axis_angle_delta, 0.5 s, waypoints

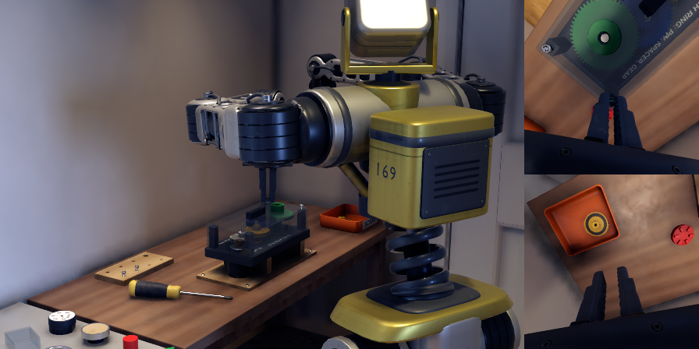R 608 -283 187, 0 0 -100, -26 97 0, 16. L 512 -66 127, 0 0 -100, 56 83 0, 8. Base. Camera -969 861 600, 83 -51 -24, -52 -85 0

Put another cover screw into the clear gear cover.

right position: 0.0 0.0 0.0
left position: 0.0 0.0 -0.1; rotation: 0.00 0.00 -1.00 68.1; gripper: 0.0
base: 0.0 0.0 0.0
